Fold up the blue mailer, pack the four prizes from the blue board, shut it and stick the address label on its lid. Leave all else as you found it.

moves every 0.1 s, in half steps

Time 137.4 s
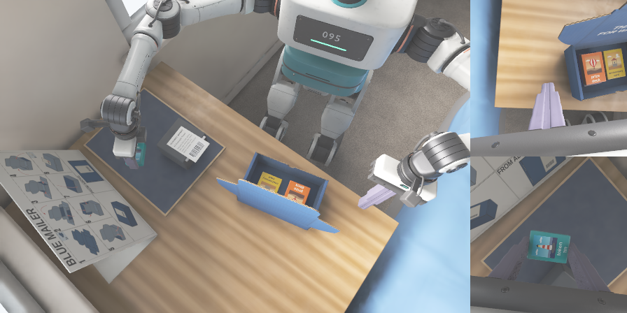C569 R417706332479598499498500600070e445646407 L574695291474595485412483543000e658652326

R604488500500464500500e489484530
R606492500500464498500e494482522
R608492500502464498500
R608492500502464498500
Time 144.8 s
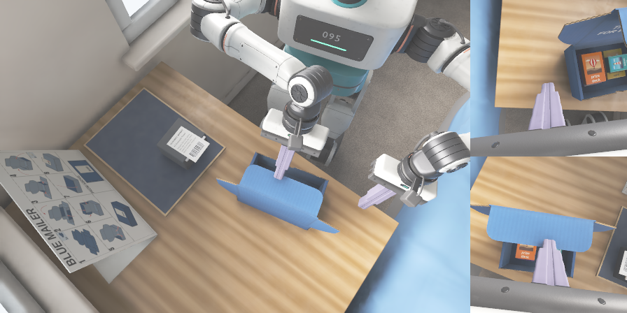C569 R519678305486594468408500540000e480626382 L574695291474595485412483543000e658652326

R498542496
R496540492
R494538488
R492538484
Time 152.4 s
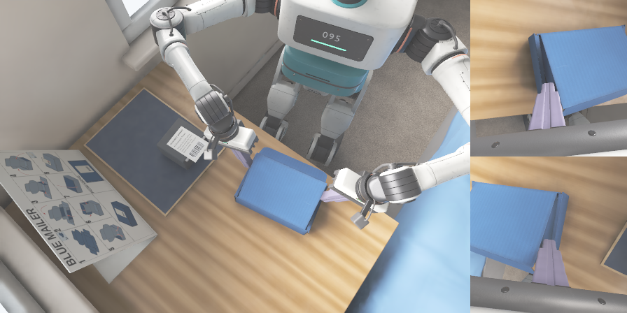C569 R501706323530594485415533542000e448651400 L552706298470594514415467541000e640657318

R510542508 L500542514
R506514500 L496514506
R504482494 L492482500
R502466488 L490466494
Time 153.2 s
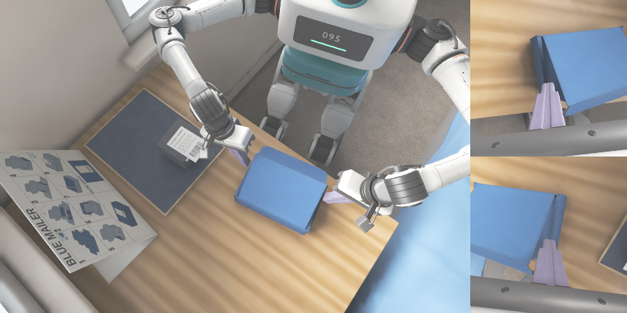C569 R499703324530594485416534541000e447651401 L554703297469594515415466541000e641656319

R474490514500502500500 L528492486498500500500
R480480516504514500500 L534488481490500498500
R488468518506528502500 L540482477480498496500
R492462520508534504500 L544478475474498496500
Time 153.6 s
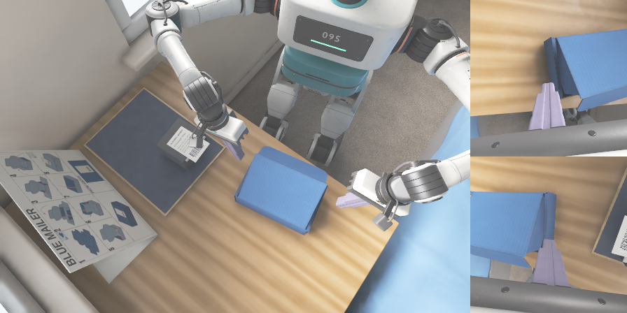C569 R494698328527595484422532554000e445649405 L562700292471596505415472544000e646655320

R490462520508534504500 L544478477474498496500
R492464518508534502500e500468514 L544478475476498496500
R496464516508534502500 L540480477478498496500
R502464512510534502500 L524488486486500496500
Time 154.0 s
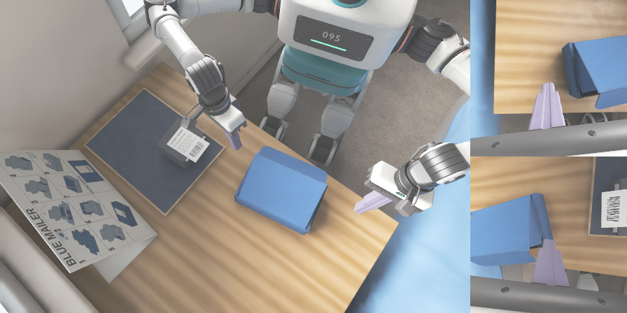C569 R493689332521596483439526575000e445642408 L571695288473596487413482547000e655653324

R508464506510534502540
R516466500508534504540 L500500500500500500500
R522468498508534504540
R526468496508532502540
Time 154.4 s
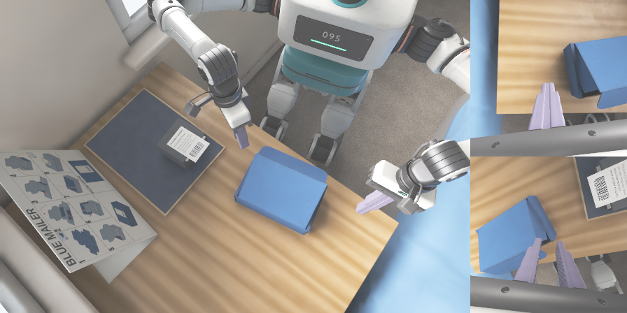C569 R496683332515598485458520588028e449635405 L572695287474595486413483547000e656653325

R528470492508532502540 L500502500
R532476489508534502540
R536480487508534502540
R538488485508534504526
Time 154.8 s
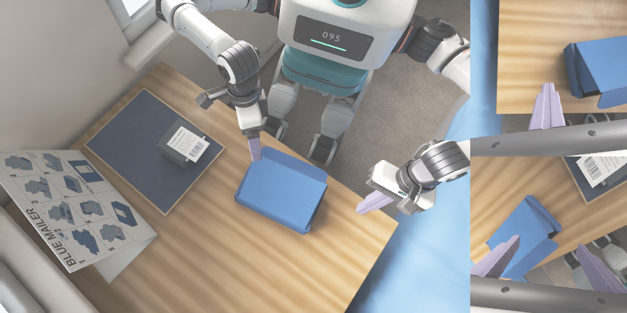C569 R504676329509599488485513598112e457629399 L572695287474596486413483547000e656653325

R542494485508534504500e544472471
R544496483506534502500
R546498483506534502500
R546500483508534502500
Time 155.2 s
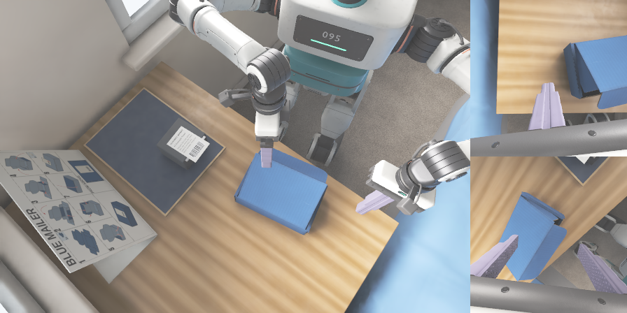C569 R513676326504600492508508599112e467624392 L572695287474596486413483547000e656653324

R546500483508534502500
R546500483508532502500
R546502483506532502500
R540514485506530502500
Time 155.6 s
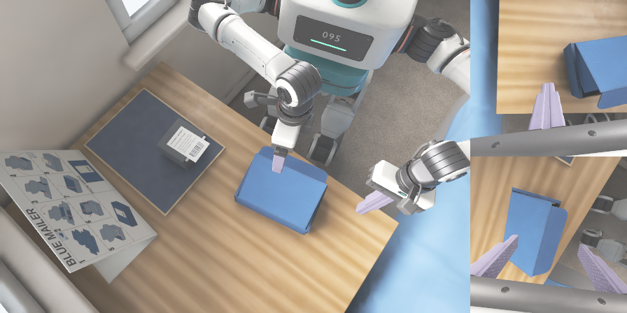C569 R523676323501600498534502594112e480622385 L572695287474596486413483547000e656653325

R532522487506524502500
R518516492502512502500
R506506498
hold
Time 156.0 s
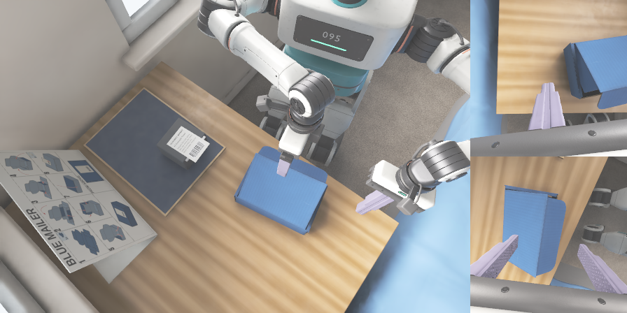C569 R528679321500600500544500590112e485623381 L572695287474596486413483547000e656653324

hold
R496534494498500500464
R494568490496502502500
R494576488496502502500
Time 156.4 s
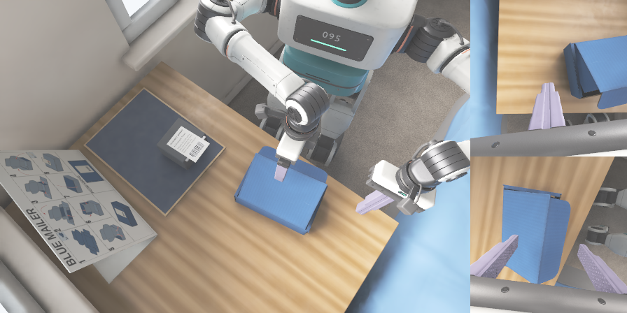C569 R527689320499600498545502589112e483626381 L572695287474596486413483547000e656653325

R494564488494500502500
R494554490494500502467
R496544490494500502500e494508500
R496526490490500504500
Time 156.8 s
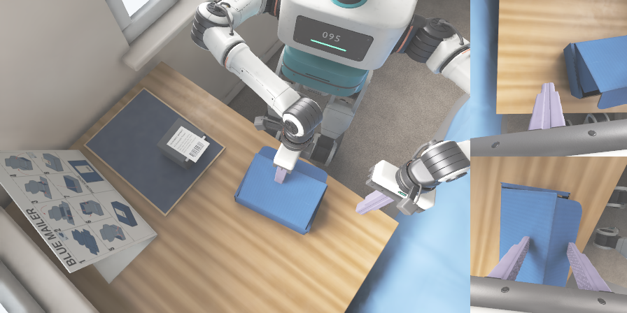C569 R526700317497600493545507589071e480630380 L572695287474596487413483547000e656653325

R496508490486500506489
R496506492482500510500
R496508494476500512492
R496508494474500514495
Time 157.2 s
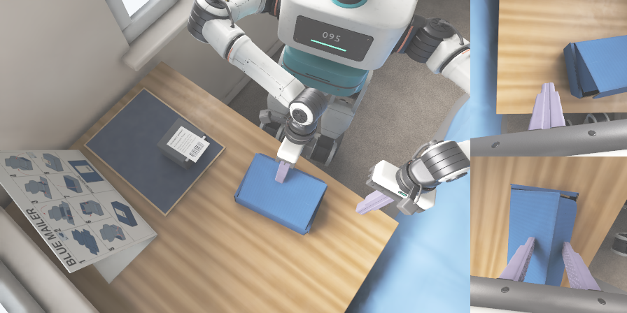C569 R525701316489597477543525587052e479627382 L572695287474595486414483547000e656653325

R496506494474500514496
R498506494476500512497
R498506494480500510492
R496504494484500508500
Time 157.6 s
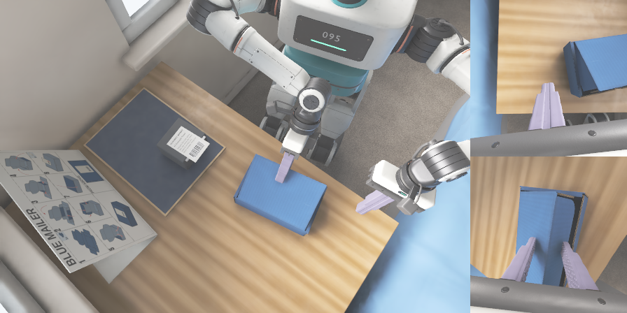C569 R524702315481590461540543581048e479623385 L572695287474596486413483547000e656653325

R496504496486500506490
R498504498490500506492
R500506502494500504500
R502508502494500502500
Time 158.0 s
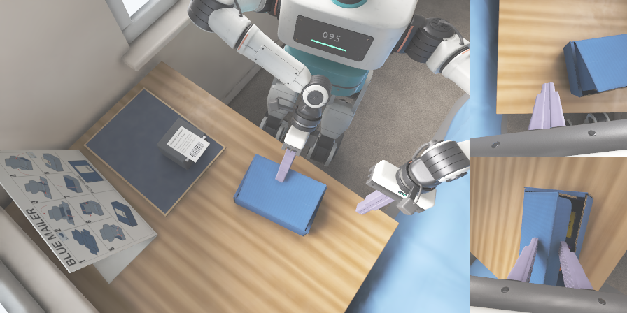C569 R524703314477586454539551577039e480621385 L572695287474596486413483547000e656653325

R502510504494500502504
R502514506494500504500
R504518506494500504500
R504518506494500504500
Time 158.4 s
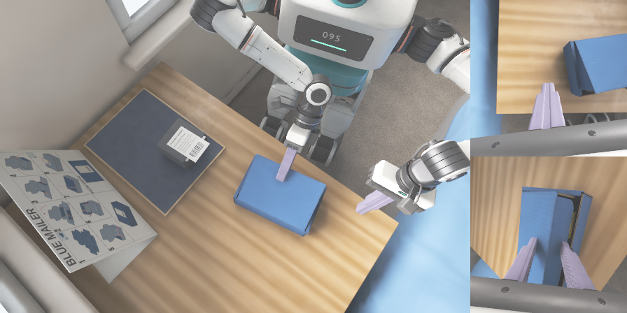C569 R525706315475583450537556574044e482621385 L572695287474596486413483547000e656653325

R502516506496500502503
R502516506498500502500
R502514506500500500514
R506512510510500496500
